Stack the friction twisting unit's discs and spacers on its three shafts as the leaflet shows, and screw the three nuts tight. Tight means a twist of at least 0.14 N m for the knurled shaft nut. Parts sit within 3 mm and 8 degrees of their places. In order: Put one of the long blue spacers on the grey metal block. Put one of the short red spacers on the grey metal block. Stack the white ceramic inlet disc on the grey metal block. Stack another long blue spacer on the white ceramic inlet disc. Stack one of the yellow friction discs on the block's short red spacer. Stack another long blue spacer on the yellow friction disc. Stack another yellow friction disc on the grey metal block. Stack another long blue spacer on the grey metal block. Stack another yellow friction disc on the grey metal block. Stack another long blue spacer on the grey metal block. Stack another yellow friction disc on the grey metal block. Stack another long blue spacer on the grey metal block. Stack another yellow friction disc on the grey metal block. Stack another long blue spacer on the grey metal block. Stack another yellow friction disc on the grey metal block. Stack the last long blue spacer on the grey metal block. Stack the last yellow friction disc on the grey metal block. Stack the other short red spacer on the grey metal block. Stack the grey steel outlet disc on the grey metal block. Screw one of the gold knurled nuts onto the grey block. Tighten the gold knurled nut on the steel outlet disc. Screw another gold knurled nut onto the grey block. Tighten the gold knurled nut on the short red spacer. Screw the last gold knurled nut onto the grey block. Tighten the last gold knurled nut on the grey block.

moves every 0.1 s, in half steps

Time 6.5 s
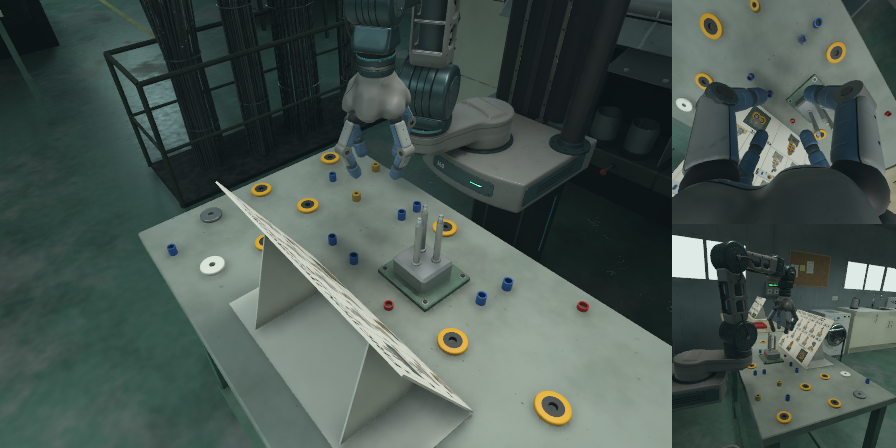C541 R513608421500600501560500420071t500458658i548500658m500548658r452500658e546538483

R482540486t500512500i487500500m500487500r513500500
R482540486t500506500i487500500m500487500r513500500
R482540486t500503499i496500499m500496499r504500499
R485540488t500510496i487500495m500487495r513500495
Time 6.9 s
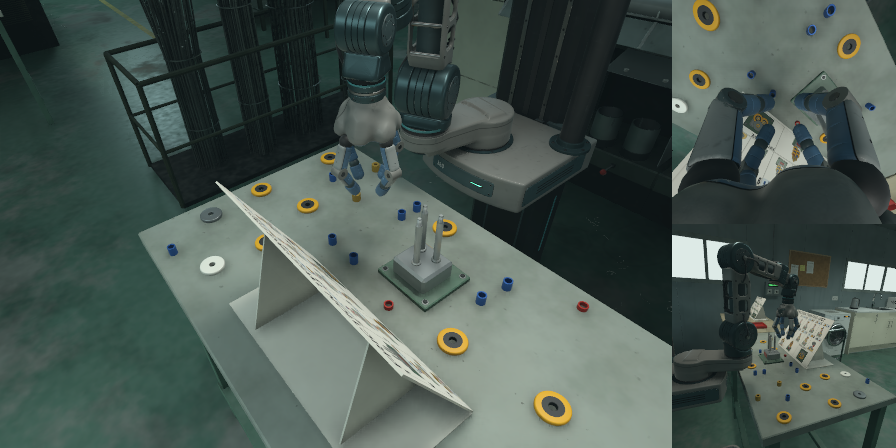C541 R508618417500600501560500420043t500470658i532500658m500532658r468500658e543537478

R485540490t500504499i494500498m500494498r506500498
R485542490t500508497i486500495m500486495r514500495
R485542488t500511495i481500491m500481491r519500491
R486542487t500495502i505500503m500505503r495500503
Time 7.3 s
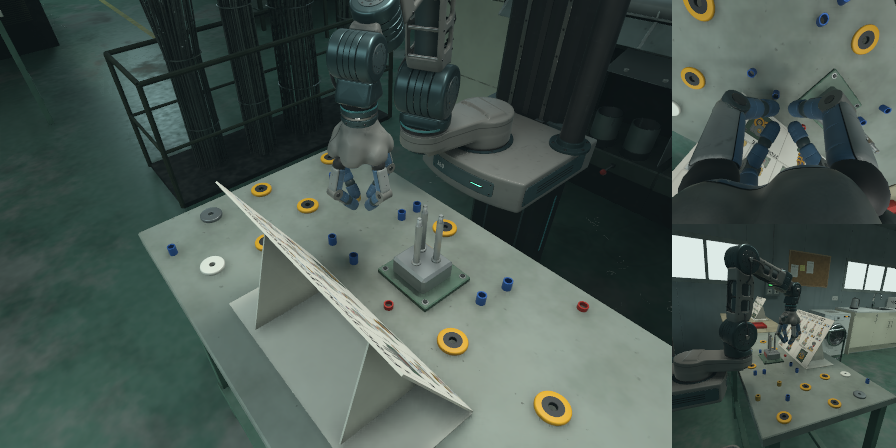C541 R505626415500600501560500420017t500481653i517500652m500517652r483500652e540538473

R489542489
R489542491
R489542493
R489544493
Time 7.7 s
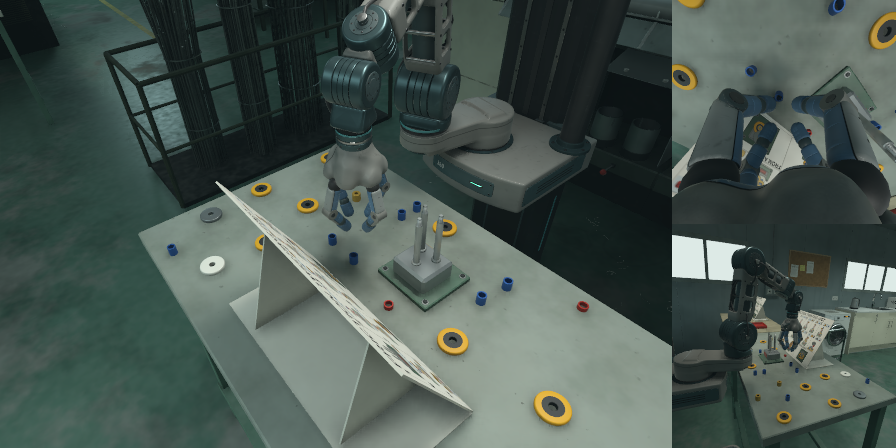C541 R503634413500600501560500420036t500472657i527500657m500527657r473500657e536538468

R491544493
R493544495
R494544497
R496544498
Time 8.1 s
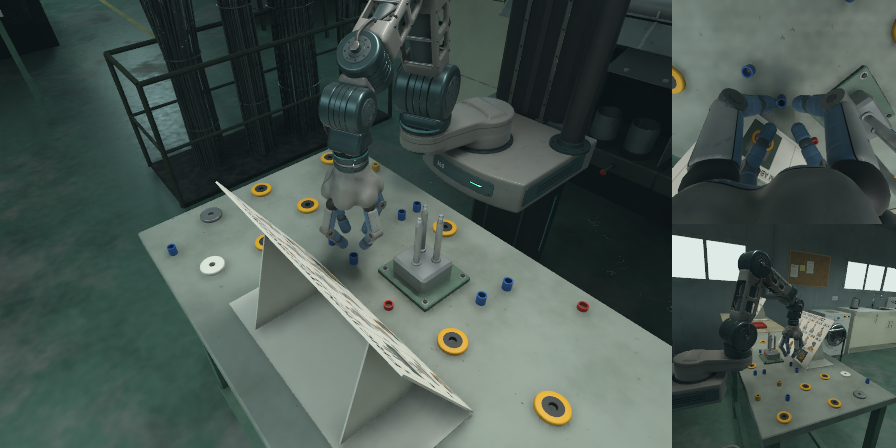C541 R501644412500600501560500420037t500472657i528500658m500528658r472500658e533540462

R498542498
R500526498
R500510500
hold
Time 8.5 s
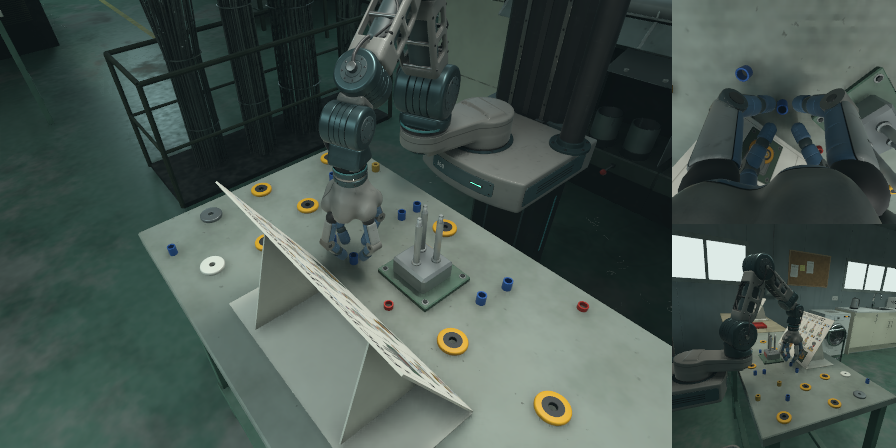C541 R501651411500600500560500420037t500472657i528500658m500528658r472500658e531541459

hold
hold
R498518500
R496536500
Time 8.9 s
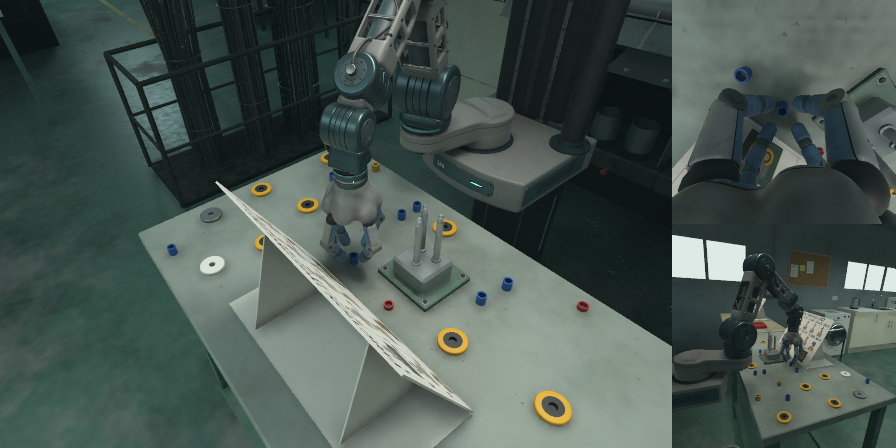C541 R501653411500600500560500420037t500472657i528500658m500528658r472500658e530542459

R496538500
R498526500
R500516502
R500512500
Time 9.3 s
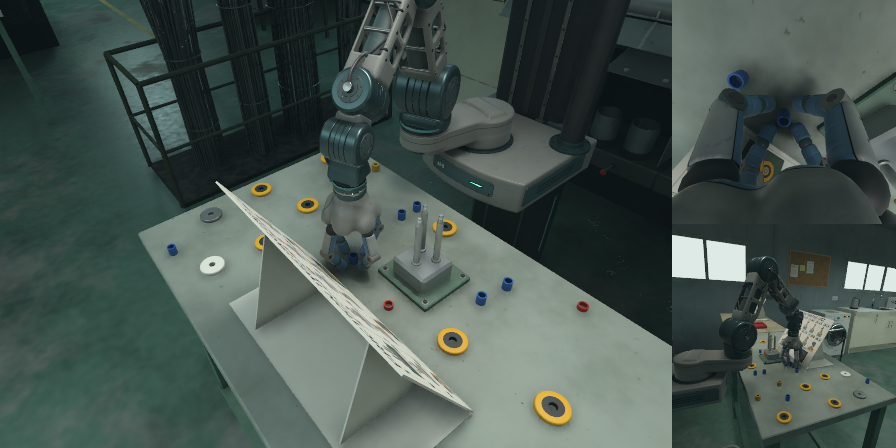C541 R500659411500600500560500420037t500472657i528500658m500528658r472500658e528543455

R500508500
hold
hold
R500502500t500511500i488500500m500488500r512500500
R500500500
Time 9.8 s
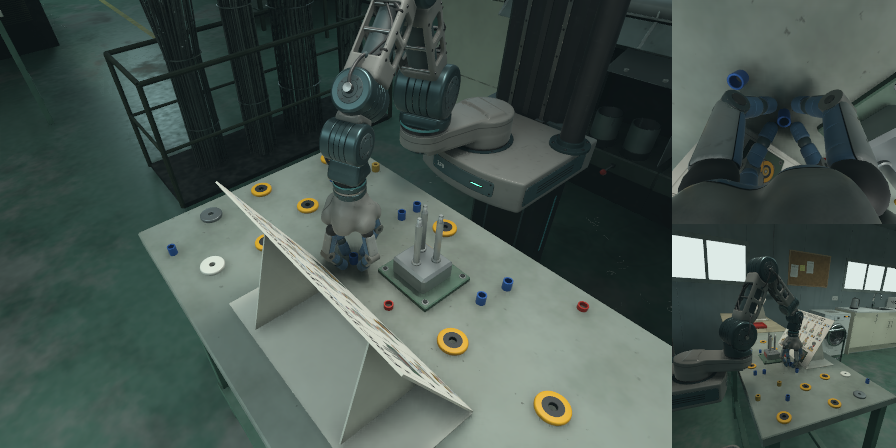C541 R500659411500600500560500420027t500477658i523500658m500523658r477500658e528543455

R500500500t500503499i495500498m500494498r505500498
Rt500511495i483500492m500483492r517500492
Rt500518491i474500485m500474485r526500485
Rt500519490i473500484m500473484r527500484
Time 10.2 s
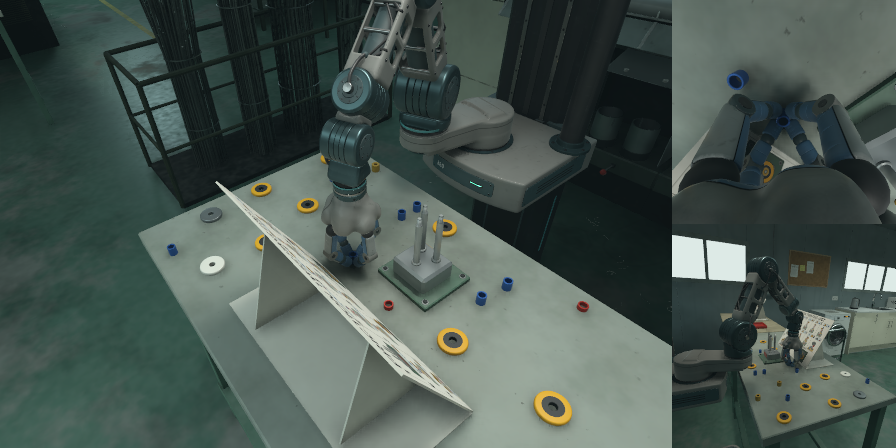C541 R500659411500600500560500420012t500484656i516500655m500515655r485500655e528543455

Rt500517491m500475485
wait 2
R500498500
R500496500
R500492500
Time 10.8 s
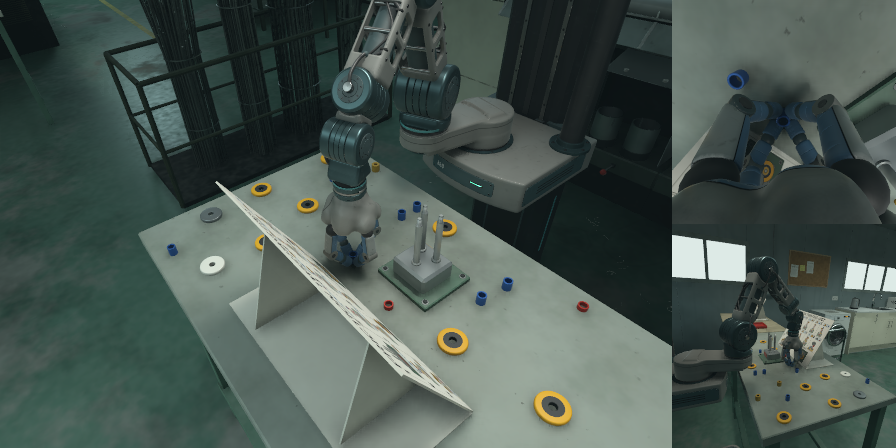C541 R500658411500600500560500420011t500484656i515500655m500514655r485500655e528543455

R500488500
R500482500
R500468500
R502454500
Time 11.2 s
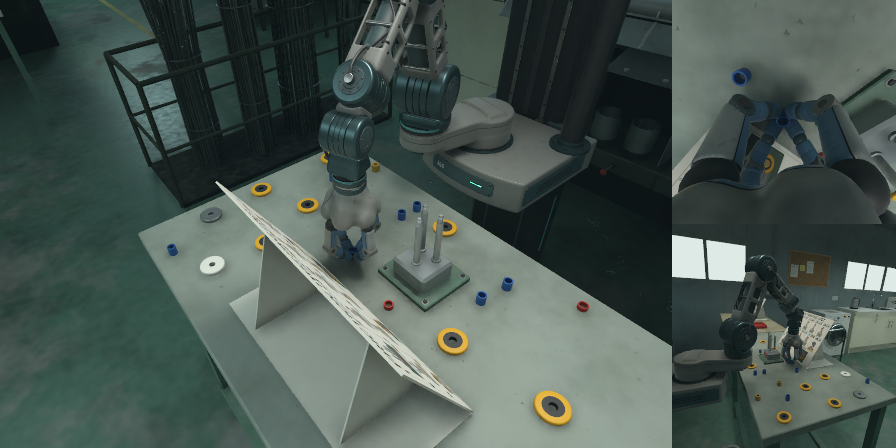C541 R500654411500600500560500420011t500484656i515500655m500514655r485500655e529542458

R509436495
R517420492500500500500
R527412487
R534410482
